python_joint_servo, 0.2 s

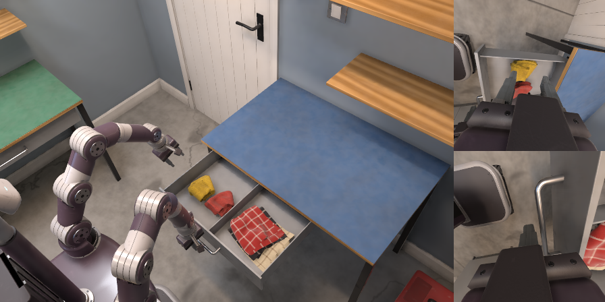R joints -27 26 34 104 -6 14 -57, 368 -40 679, 4 -1 -100, 100 0 4, 0. L joints 8 29 5 98 5 30 78, 544 245 845, 31 0 -95, 95 0 31, 52. Torso joints 540. Base. Camera 68 -708 2066, 40 51 -76, 71 -70 -9
right.servo_j([-0.468, 0.457, 0.601, 1.810, -0.109, 0.237, -0.998])
right.gripper.move(0.000)
left.servo_j([0.135, 0.499, 0.094, 1.719, 0.090, 0.519, 1.367])
left.gripper.move(0.052)
torso.move(0.540)
base.move(0.000, 0.000, 0.000)

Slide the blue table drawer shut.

right.servo_j([-0.466, 0.475, 0.606, 1.794, -0.117, 0.224, -0.993])
